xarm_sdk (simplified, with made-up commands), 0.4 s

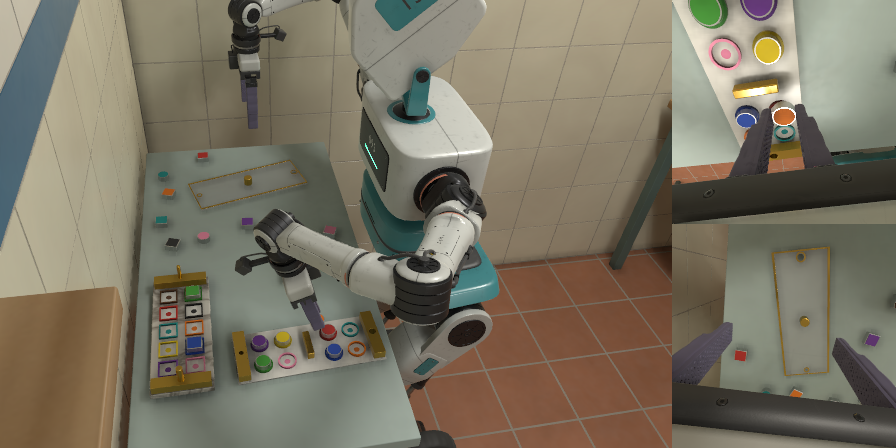R 373 -346 201, 0 0 -100, 0 100 0, 128. L 319 251 58, -31 -2 -95, 2 -100 1, 29. Base. Camera 515 1070 1014, -20 -74 -64, -97 23 5
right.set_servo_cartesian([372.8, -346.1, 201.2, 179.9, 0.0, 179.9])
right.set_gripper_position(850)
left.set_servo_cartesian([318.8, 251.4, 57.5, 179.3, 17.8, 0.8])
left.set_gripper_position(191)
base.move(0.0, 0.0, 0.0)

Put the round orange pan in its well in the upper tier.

right.set_servo_cartesian([372.5, -346.0, 201.4, 180.0, 0.1, 179.9])
left.set_servo_cartesian([256.3, 300.4, 54.8, 179.7, 18.2, 0.8])
left.set_gripper_position(139)
base.move(-0.1, 0.0, 0.0)
